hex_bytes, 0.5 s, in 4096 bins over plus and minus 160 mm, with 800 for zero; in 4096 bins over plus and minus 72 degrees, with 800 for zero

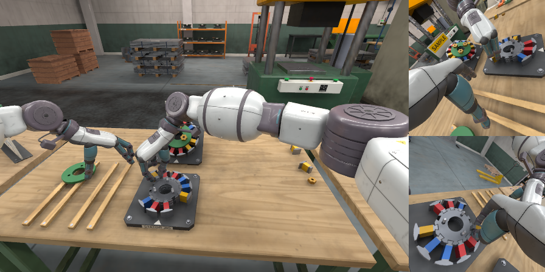R -168 457 480, -4 100 0, -87 -3 -48, 0, tips 22 44 153, 26 72 155, 9 56 79. L -330 442 506, 1 100 1, -81 1 -59, 119, tips 21 14 152, 30 -128 154, 5 -130 154. Base. Head 4 32. Camera 519, 0 53 85, 100 0 0

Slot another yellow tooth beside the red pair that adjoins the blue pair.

800800800800800800FDB7AF62B8CC7CB9BF8DF800800800800800800800800800000800800800800800800800800800800800800800800
